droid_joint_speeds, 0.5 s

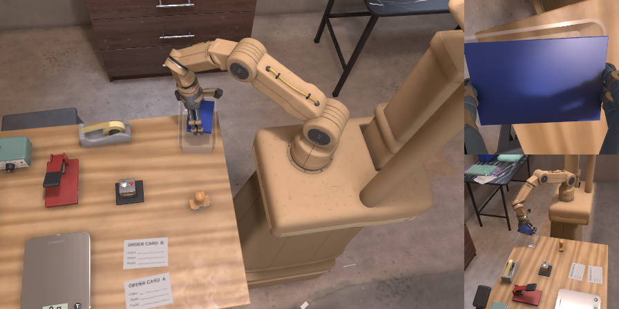R joints 37 61 70 -24 74 -134, 320 -216 849, -23 10 -97, 22 97 5, 105, tips 0 -64 121, 10 55 123, -10 55 123. Torso joints 463. Camera 414 444 1863, -15 -45 -88, -98 16 8

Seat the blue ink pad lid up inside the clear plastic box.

[0.01, 0.07, -0.07, -0.04, -0.02, -0.13, 0.15, 0.000, 0.000, 0.000, 0.000, 0.000, 0.000, 0.000, 0.000, 0.000, 0.000]
